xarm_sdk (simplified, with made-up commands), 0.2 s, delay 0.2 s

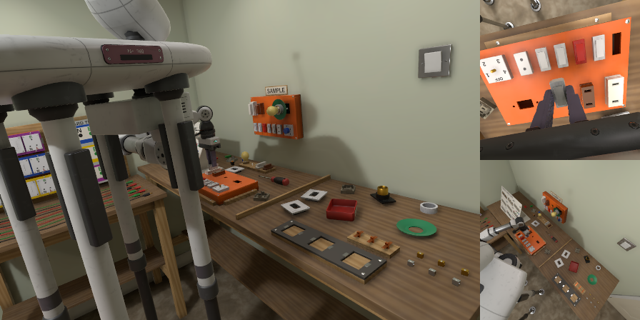R 571 138 125, 0 0 -100, 36 93 0, 21. Base. Camera -395 -673 465, 80 54 -26, 53 -84 -13
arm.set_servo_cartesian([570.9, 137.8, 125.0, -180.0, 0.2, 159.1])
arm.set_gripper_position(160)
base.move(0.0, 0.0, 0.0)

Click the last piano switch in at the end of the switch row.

arm.set_servo_cartesian([576.3, 256.5, 96.6, -180.5, 0.1, 157.7])
arm.set_gripper_position(0)
base.move(-0.1, 0.1, 0.0)
